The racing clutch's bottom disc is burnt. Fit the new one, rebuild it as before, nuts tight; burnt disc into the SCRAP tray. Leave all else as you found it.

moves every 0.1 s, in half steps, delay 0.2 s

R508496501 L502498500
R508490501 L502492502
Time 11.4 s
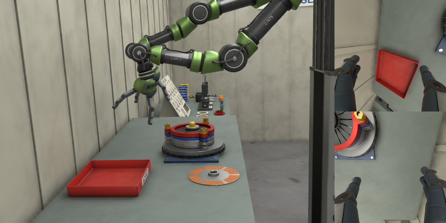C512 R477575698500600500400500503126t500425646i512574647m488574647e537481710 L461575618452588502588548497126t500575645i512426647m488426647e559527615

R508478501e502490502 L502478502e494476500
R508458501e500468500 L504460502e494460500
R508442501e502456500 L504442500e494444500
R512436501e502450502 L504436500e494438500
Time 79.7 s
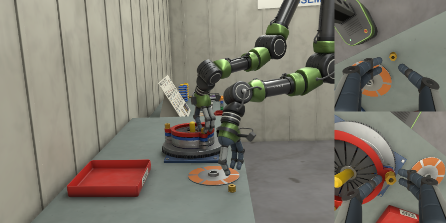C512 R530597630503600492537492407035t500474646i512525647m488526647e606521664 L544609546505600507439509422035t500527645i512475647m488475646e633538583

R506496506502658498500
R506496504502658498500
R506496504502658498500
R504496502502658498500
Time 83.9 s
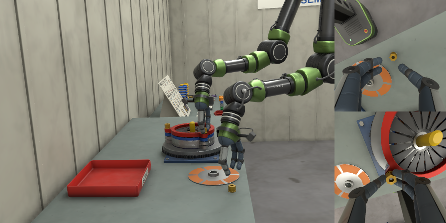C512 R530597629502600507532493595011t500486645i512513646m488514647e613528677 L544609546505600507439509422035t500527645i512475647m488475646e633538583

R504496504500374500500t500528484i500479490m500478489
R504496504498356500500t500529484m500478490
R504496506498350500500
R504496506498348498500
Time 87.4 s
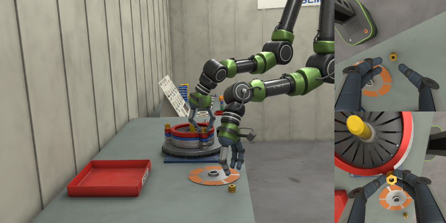C512 R530597629507600500600493496015t500484645i512515646m488516647e617529673 L544609546505600507439509422035t500527645i512475647m488475646e633538583

Rt500492500i500511500m500509500
Rt500494500i500507500m500506500
Ri500502500m500502500
R502498502500508500500
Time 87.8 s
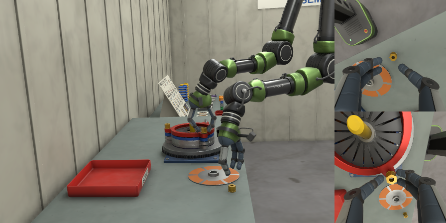C512 R529597629507600500600493496030t500476645i512523646m488523647e617529673 L544609546505600507439509422035t500527645i512475647m488475646e633538583

R504496504500548498500
R504494504500594498500
R504494504500630500500
R502496504502648502500
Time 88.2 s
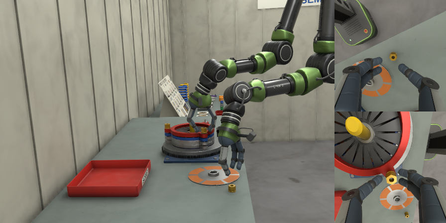C512 R530597630507600499599493489034t500474645i512526646m488526647e617529673 L544609546505600507439509422035t500527645i512475647m488475646e633538583

R502496504502656502500
R502496504502658502500
R502496504502658502500
R502496504502658500500
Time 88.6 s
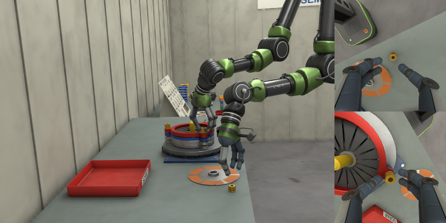C512 R530596630505600494565492424034t500474645i512526646m488526647e610524667 L544609546505600507439509422035t500527645i512475647m488475646e633538583

R504496506502658500500
R504496506502658498500
R506496504502658498500
R506496504502658498500
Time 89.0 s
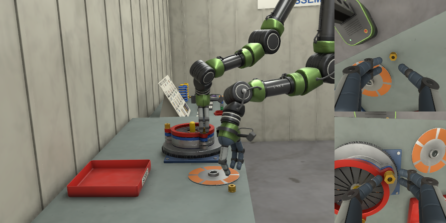C512 R530596629498600491484491402034t500474645i512526646m488526647e599515661 L544609546505600507439509422035t500527645i512475647m488475646e633538583

R506496504502658498500
R506496504500658498500
R504496502500658498500
R504496502498658498500
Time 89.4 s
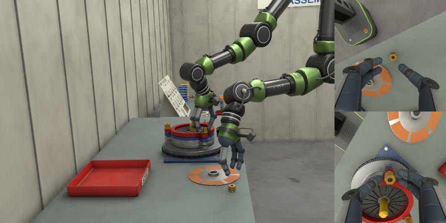C512 R530596629493600496414492449034t500474645i512526646m488526647e591508661 L544609546505600507439509422035t500527645i512475647m488475646e633538583

R504496500498658498500
R504498500498660498500
R504498500498660498500
R504498500498658498500
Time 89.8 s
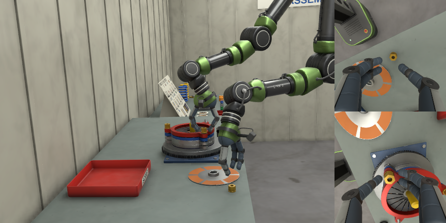C512 R530596629492600503406491533034t500474645i512526646m488526647e594514668 L544609546505600507439509422035t500527645i512475647m488475646e633538583

R504496500496658498500
R504498500496658500500
R502500502496658500500
R502502500496650502500
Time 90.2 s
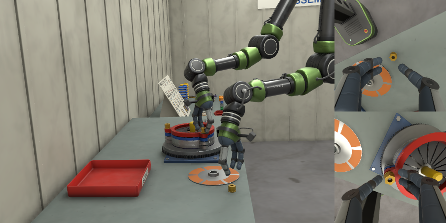C512 R530596629497600508465491593034t500474645i512526646m488526647e604523674 L544609546505600507439509422035t500527645i512475647m488475646e633538583

R502500498496610502500
hold
hold
hold
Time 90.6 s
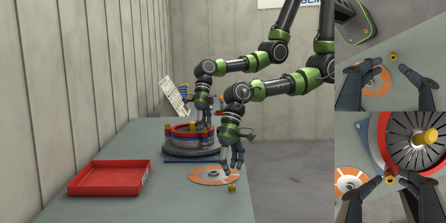C512 R530597630503600507543492590034t500474645i512526646m488526647e614528677 L544609546505600507439509422035t500527645i512475647m488475646e633538583

hold
hold
Rt500504500i500496500m500495500
Rt500512500i500488500m500488500
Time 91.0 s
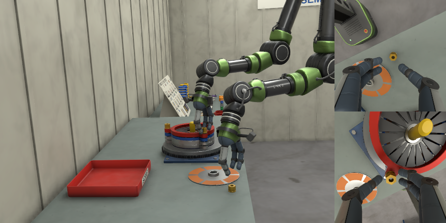C512 R530597629504600506553493584034t500474645i512526646m488526647e615529677 L544609546505600507439509422035t500527645i512475647m488475646e633538583

Rt500512500m500488500
Rt500508500i500489500m500489500
Rt500508497i500494498m500493498
Rt500520489i500486493m500484492
